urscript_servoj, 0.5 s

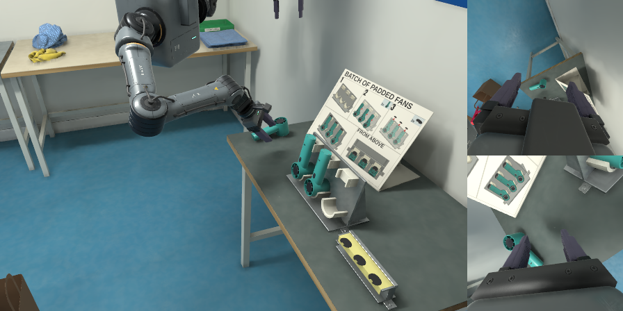R joints 52 52 -74 124 -44 -38 -46, 462 -91 107, 49 42 -76, 10 -89 -44, 62. L joints 4 126 13 118 -73 41 -137, 381 398 407, 13 -12 -98, 99 2 12, 94. Torso joints 416. Base. Camera 783 -1246 788, -31 77 -55, 93 37 0
servoj([0.9137, 0.9051, -1.2834, 2.1592, -0.7713, -0.6580, -0.7973]) # right
rq_move(86) # right
servoj([0.0694, 2.2032, 0.2351, 2.0649, -1.2659, 0.7170, -2.3981]) # left
rq_move(0) # left
set_torso([0.416])
set_base([0.000, 0.000, 0.0000])

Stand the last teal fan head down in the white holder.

servoj([1.0804, 0.5800, -1.4571, 2.1285, -1.0608, -0.8130, -1.0902]) # right
servoj([0.0717, 2.2040, 0.2355, 2.0635, -1.2674, 0.7204, -2.3994]) # left
set_torso([0.415])
set_base([0.000, 0.000, 0.0003])
